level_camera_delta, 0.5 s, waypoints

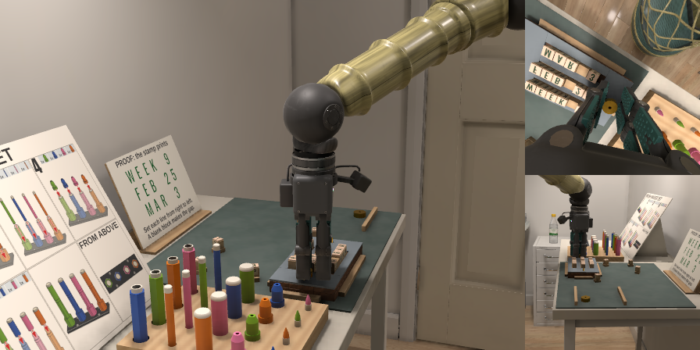R 68 402 916, 0 100 0, -13 0 -99, 24. Camera 1236, -1 27 96, 100 3 0

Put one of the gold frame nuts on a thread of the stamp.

R500503499500509500497
